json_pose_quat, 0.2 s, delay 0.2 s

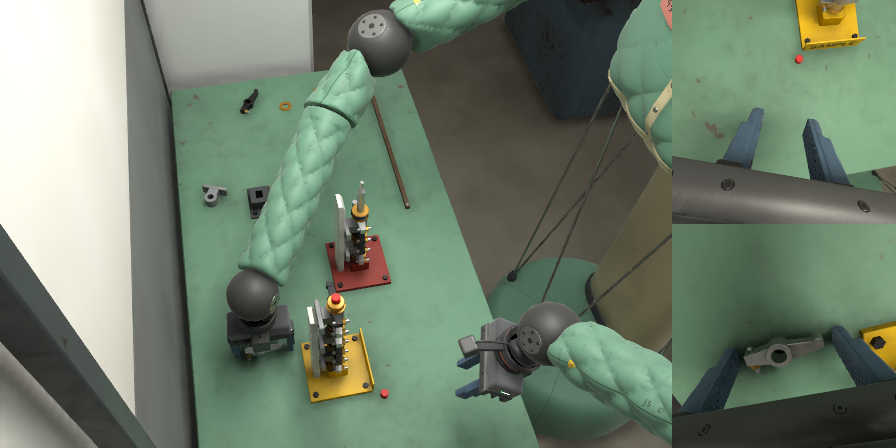R 879 153 774, 0 0 -100, -100 5 0, 90. L 565 349 940, 39 -15 -91, -35 -94 0, 40. Base. Camera 856 728 1981, -12 -56 -82, -98 20 0
{"right": {"position": [0.879, 0.153, 0.774], "rotation": [0.002, 0.689, -0.725, 0.000], "gripper": 0.090}, "left": {"position": [0.565, 0.349, 0.940], "rotation": [0.039, 0.962, -0.171, 0.211], "gripper": 0.040}, "base": [0.000, 0.000, 0.000]}

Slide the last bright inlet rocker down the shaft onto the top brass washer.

{"right": {"position": [0.879, 0.154, 0.774], "gripper": 0.065}}
